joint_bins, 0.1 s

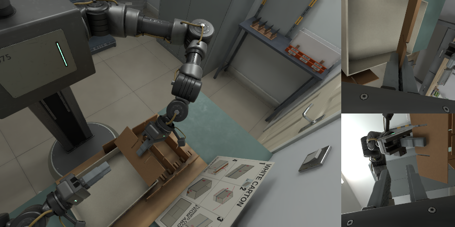R joints 58 45 -74 111 -11 21 -25, 489 -31 275, 5 100 0, 0 0 -100, 26. L joints 92 43 -100 108 -38 19 -21, 505 98 210, -4 -73 -68, -4 -68 73, 2. Torso joints 770. Base. Camera 675 -67 852, -28 48 -83, 71 69 16

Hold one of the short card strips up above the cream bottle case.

128 128 128 128 128 128 128 60 114 133 136 127 148 137 127 9 128 128 128 128
